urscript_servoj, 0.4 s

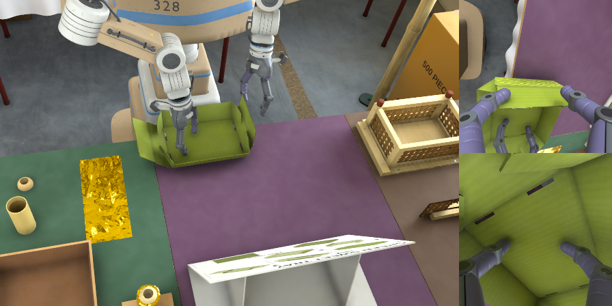R joints 108 6 -115 95 -55 6 30, 410 -51 18, 10 18 -98, -87 50 0, 65, tips 0 -41 146, 0 41 146. L joints 121 18 -105 126 -71 -4 34, 383 131 108, 34 -8 -94, 91 29 31, 65, tips 0 41 146, 0 -41 146. Torso joints 387. Base. Camera 1236 -272 1123, -55 23 -80, 25 96 11
servoj([1.8801, 0.1051, -2.0075, 1.6578, -0.9574, 0.1133, 0.5229]) # right
rq_move(123) # right
set_thumb([0.000, -0.041, 0.146]) # right
set_index([0.000, 0.041, 0.146]) # right
servoj([2.1049, 0.3161, -1.8382, 2.1997, -1.2409, -0.0624, 0.5857]) # left
rq_move(123) # left
set_thumb([0.000, 0.041, 0.146]) # left
set_index([0.000, -0.041, 0.146]) # left
set_torso([0.387])
set_base([0.000, 0.000, 0.0000])

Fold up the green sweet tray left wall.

servoj([1.8725, 0.1007, -2.0128, 1.6586, -0.9546, 0.1007, 0.5256]) # right
rq_move(110) # right
set_thumb([0.000, -0.042, 0.147]) # right
set_index([0.000, 0.046, 0.147]) # right
servoj([2.0810, 0.1254, -1.8047, 2.0556, -1.2519, -0.0430, 0.6414]) # left
rq_move(124) # left
set_index([0.000, -0.040, 0.147]) # left
set_base([0.000, 0.000, -0.0003])
